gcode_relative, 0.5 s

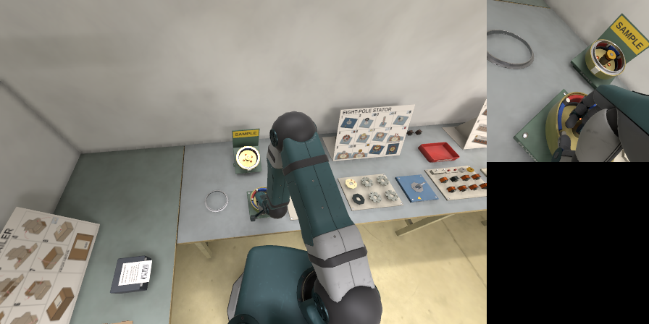R 376 201 864, -10 -1 -99, 89 45 -10, 6, tips 17 32 107, 18 62 108, 6 43 73. Base. Head 14 55. Camera 10 191 1758, 56 14 -82, 24 -97 0

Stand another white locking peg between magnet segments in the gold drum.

G91 G1 X0.0 Y0.5 Z13.1
